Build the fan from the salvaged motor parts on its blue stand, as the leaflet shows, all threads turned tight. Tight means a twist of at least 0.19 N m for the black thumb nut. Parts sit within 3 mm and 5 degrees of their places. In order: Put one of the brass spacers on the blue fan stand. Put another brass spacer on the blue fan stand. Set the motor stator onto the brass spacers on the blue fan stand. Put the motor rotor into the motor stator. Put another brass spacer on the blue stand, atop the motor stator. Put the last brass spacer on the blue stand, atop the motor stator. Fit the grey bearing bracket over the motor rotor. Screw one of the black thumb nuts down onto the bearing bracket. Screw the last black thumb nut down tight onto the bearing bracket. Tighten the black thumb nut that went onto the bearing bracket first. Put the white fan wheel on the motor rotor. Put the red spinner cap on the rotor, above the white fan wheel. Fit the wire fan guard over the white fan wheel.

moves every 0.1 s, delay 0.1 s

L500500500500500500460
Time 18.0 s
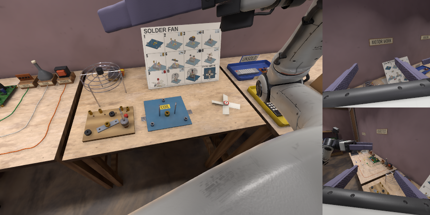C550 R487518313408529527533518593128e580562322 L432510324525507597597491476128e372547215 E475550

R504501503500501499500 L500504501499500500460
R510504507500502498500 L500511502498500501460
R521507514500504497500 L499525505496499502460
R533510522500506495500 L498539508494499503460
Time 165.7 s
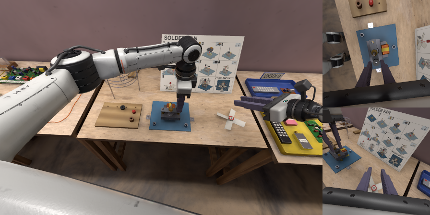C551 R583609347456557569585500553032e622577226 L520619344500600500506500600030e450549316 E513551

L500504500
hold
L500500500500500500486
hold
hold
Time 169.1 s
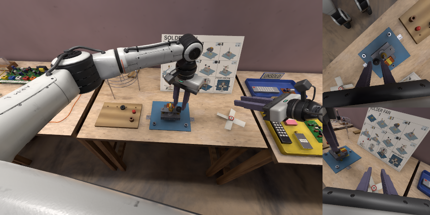C551 R583609347456557569585500553032e622577226 L520616344500600500416500555030e450550316 E513551

hold
hold
L500490500
L499479500
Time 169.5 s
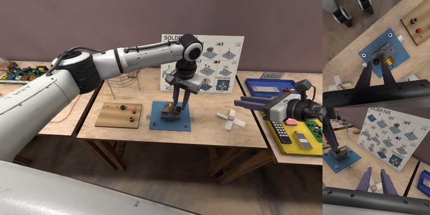C551 R583609347456557569585500553032e622577226 L520615344500600500416500554030e450549316 E513551

L494475501
L486478502500499500505
L471487506500498500500
L457496509500497500500
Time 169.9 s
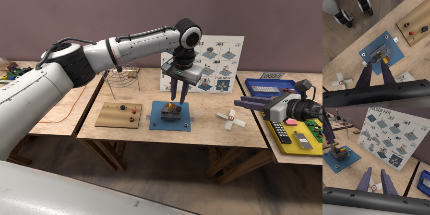C551 R583609347456557569585500553032e622577226 L515606345500600500415500553030e447546317 E513551

L449501510499497500500
L447501510499497500500e454499496
L447500510500497500500
L447501511500497501500
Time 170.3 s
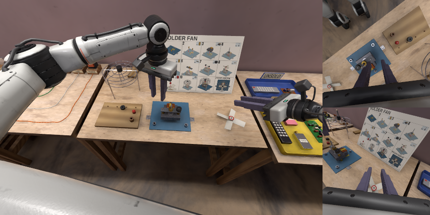C551 R583609347456557569585500553032e622577226 L493606350501600500413500549035e428546316 E513551

L448507510499496501500
L450512510499496500500
L452520510500497500500
L454525509500497501500
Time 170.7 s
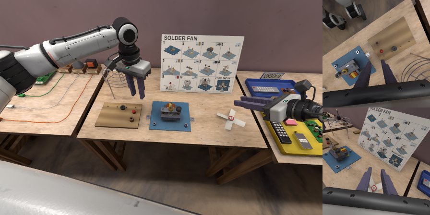C551 R583609347456557569585500553032e622577226 L468611354501600500410501543035e408548310 E513551

L457530508500496501500e477507487
L462531508500496500500e480505488
L470526506500497500500
L480519504
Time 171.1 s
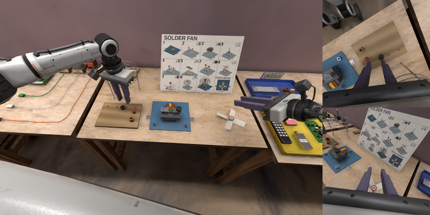C551 R583609347456557569585500553032e622576226 L453622357501600499408501539035e400550305 E513551

L490509502
hold
hold
L501507501
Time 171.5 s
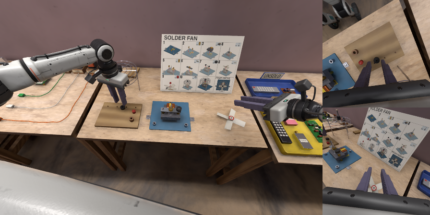C551 R583608347456557569585500553032e622576226 L449626358500600500408501538035e398552303 E513551

L501513502501500501500
L500517501
L499516501
L499515500500499500500
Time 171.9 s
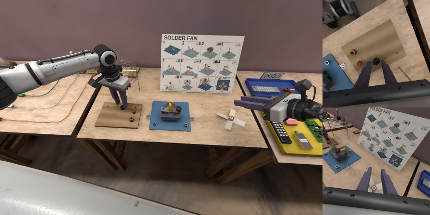C551 R583608347456557569585500553032e622576226 L449632358499600500408499538035e399554303 E513551

L500512500
L500507499
hold
hold
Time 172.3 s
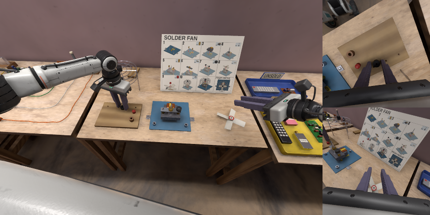C551 R583608347456557569585500553032e622576226 L449636358499600500407499538035e400556303 E513551

L500499500500500500481
hold
hold
hold
hold
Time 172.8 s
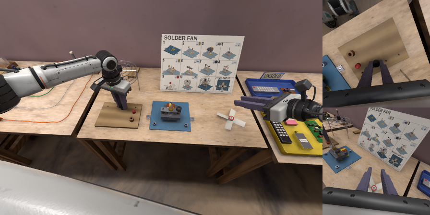C551 R583608347456557569585500553032e622576226 L449636358499600500407499538024e399556303 E513551

L500500500500500500492
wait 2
R503509497500499500505 L501489500
R506520495500497500500 L503480499500499500500
R509531492500495500500 L511480497500492500500
R510537490501495501500 L520486495500485500500
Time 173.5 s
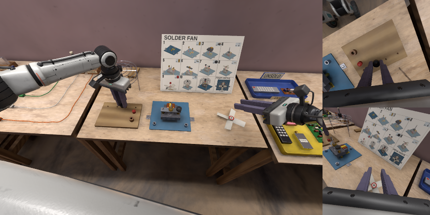C551 R585614345454557568583500556032e622577225 L450630358500600501407499536024e399554303 E513551

R509533491501496501500 L525489494500482500500
R506523494500497500500 L527490493500482500500
R503511497500498499500 L527491493500482500500
L527491493500481500500e515498508
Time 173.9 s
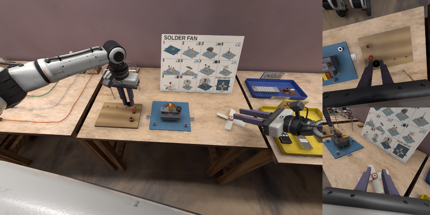C551 R588627342450556566579500561037e619582223 L462625355499600501400499506024e405554307 E513551

L527491494500481499500e515496508
L526490493500482499500
L526491493500482500500
L526491494500481500500
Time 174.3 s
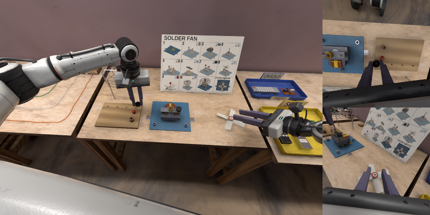C551 R588627342450557565579500561037e619582223 L474621352499600501402500478024e412553310 E513551

L526490494500481500500
L527490493500481499500
L527491493500481500500
L526491493500482500500
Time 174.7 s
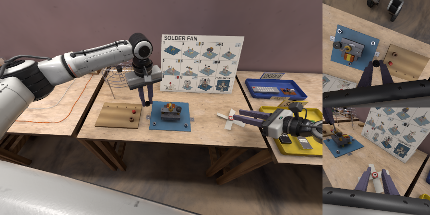C551 R588627342450557565579500561037e619582223 L484617349499600500411500454024e418554312 E513551

L526490493500482500500
L526491494500481500500
L526492494500481500500
L524493494500483499500e519495504
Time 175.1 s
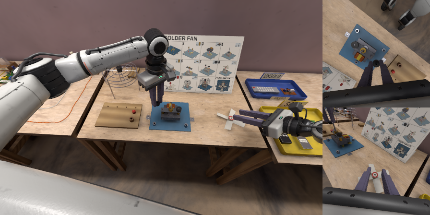C551 R588627342450557565579500561037e619582223 L496613347499600500427499431024e428554315 E513551

L516501496500489499500e512498502
L507508498500495500500
L502508499
hold
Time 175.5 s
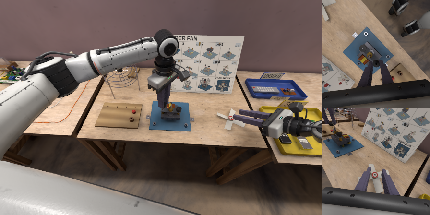C551 R588627342450557565579500561037e619582223 L502615345499600500438499422024e434553315 E513551

L500500500
hold
L500501500
L499505501
L499508501
L499508501
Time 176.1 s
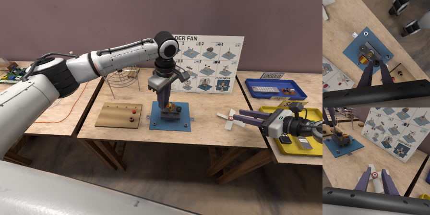C551 R588627342450557565579500561037e619582223 L502615345499600500438499422024e434554315 E513551

L500507500
L500508500
L500508500
hold
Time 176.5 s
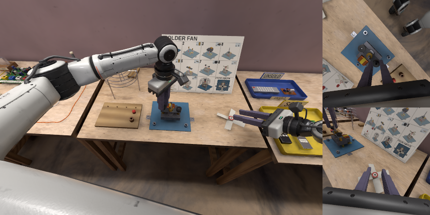C551 R588627342450557565579500561037e619582223 L502619345499600500438499422024e434556315 E513551

L500501500
hold
hold
L500501500500521499500
L500501500500543499500
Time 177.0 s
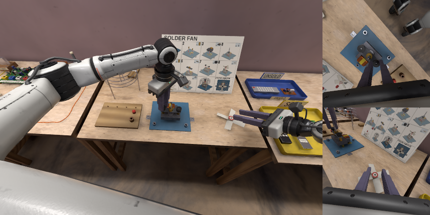C551 R588627342450557565579500561037e619582223 L502620345499600500435499424024e434556315 E513551

L500501500500551500500
L500501500500552500500e499493502
L500501500500552500500
L500501500500552500500
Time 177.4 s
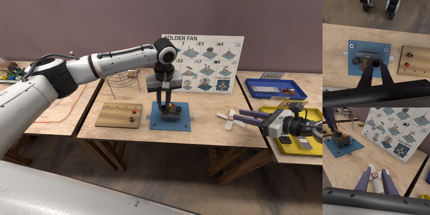C551 R588627342450556565579500561037e619582223 L502620345500600500400500490024e433554315 E513551

L500501500500552500500
L500501500500552500500
L500501500500552501500e500493501
L500501500500552501500
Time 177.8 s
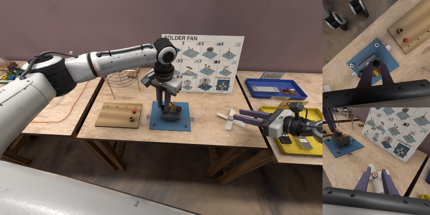C551 R588627342450557565579500561037e619582223 L502620345500600500422500563024e432553316 E513551

L499501500499552500500
L499501500500552500500
L499501500500552501500
L499501500500551501500e500494501
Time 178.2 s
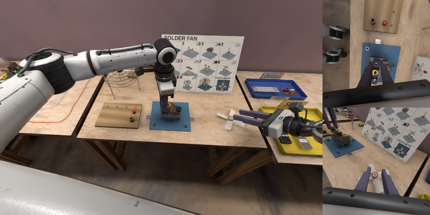C551 R588627342450557565579500561037e619582223 L502620345500600500499500600024e432551316 E513551

L499501500500551500500
L499501500500552500500
L499501500500552501500
L499501500500552501500
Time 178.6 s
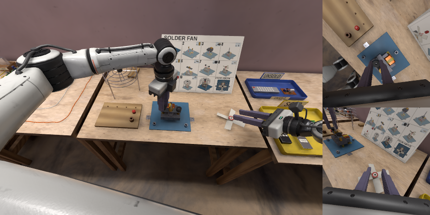C551 R588627342450557565579500561037e619582223 L502620345500600500562500578024e432549316 E513551

L500501500500552500500e500495501
L500501500500552500500
L500501500500552501500
L500501501500552501500
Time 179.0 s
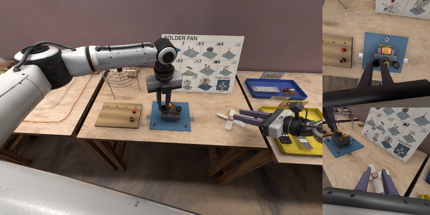C551 R588627342450557565579500561037e619582223 L502620345500600500599500512024e432547317 E513551

L500501501499552500500
L500501501500552500500e501495501
L500501500500552500500
L500501500500548500500
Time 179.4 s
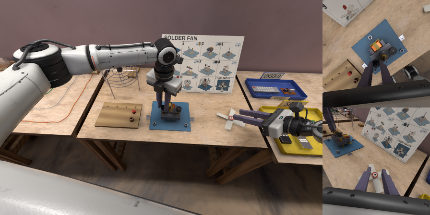C551 R588627342450557565579500561037e619582223 L502620345500600500579500438024e433546317 E513551

L500501500500530500500
L500501500500511500500
hold
hold
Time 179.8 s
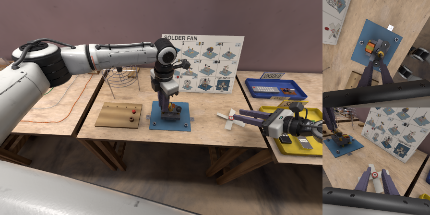C551 R588627342450557565579500561037e619582223 L501620345500600500551500414024e432546317 E513551

L500501500500499500510
L500501500500499500506
hold
hold
L501498501500500500500
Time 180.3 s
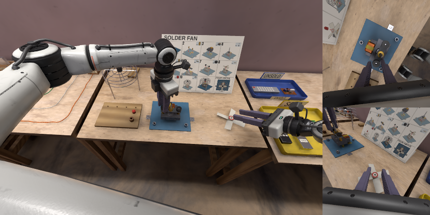C551 R588627342450557565579500561037e619582223 L501620345500600500551500414034e432546317 E513551

L501492501
L501487500500496500500
L500491500500477500500
L500497500500457500500e500500500
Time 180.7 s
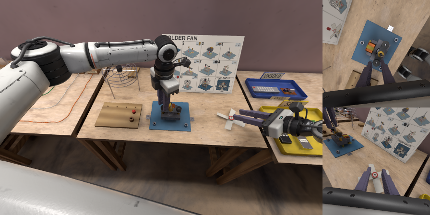C551 R588627342450557565579500561037e619582223 L502617345500600500553500415030e432544317 E513551

L500500500500448500500
L500500500500447500500
L500501500500447500500e500500500
L500501500501446500500
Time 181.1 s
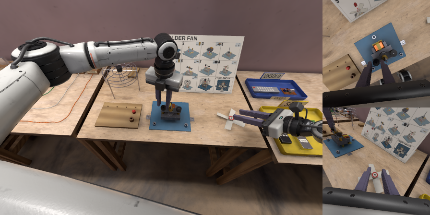C551 R588627342450557565579500561037e619582223 L502617345500600500598500480030e432545317 E513551

L500500500501446501500
L500500500500446500500
L500500500500446500500e500501500
L500500500500446500500
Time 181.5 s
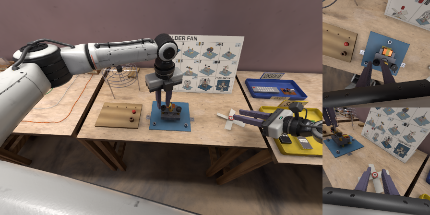C551 R588627342450557565579500561037e619582223 L502617345500600500582500558030e432546317 E513551

L500500500500446500500
L500500500500446500500
L499500500500446500500
L500500500500447500500e501501500
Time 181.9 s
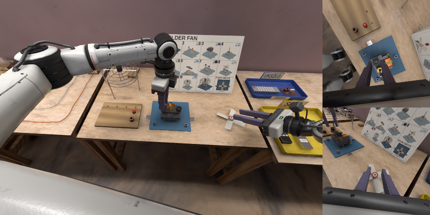C551 R588627342450557565579500561037e619582223 L501616345500600500524500597030e432547316 E513551

L500500500500447500500
L501500500500446500500
L500500499500446500500
L500500500500446500500e501502500
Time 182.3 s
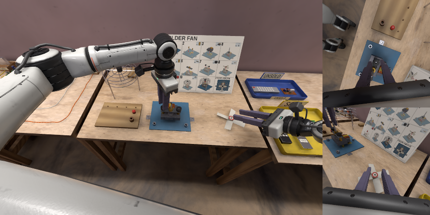C551 R588627342450557565579500561037e619582223 L502617345500600500438500579030e432550316 E513551

L500500500500446501500
L500500500500446500500
L500500500500447500500
L500500500500447500500e501502500
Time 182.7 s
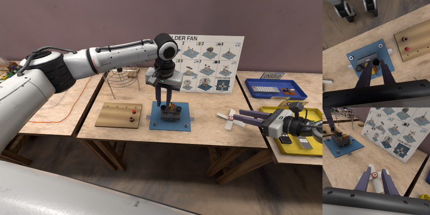C551 R588627342450557565579500561037e619582223 L502617345500600500402500519030e433551316 E513551

L500500499500446500500
L500500500501446500500
L500501500500446500500
L500502500500450500500
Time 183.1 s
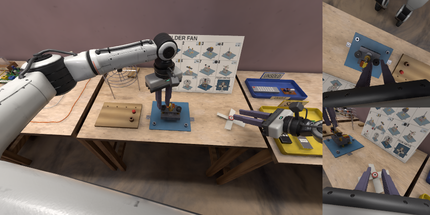C551 R588627342450557565579500561037e619582223 L501616345500600500418500442030e433552316 E513551

L500508500500469500500e500504499
L500514500500489500500
L500511500
L500504500
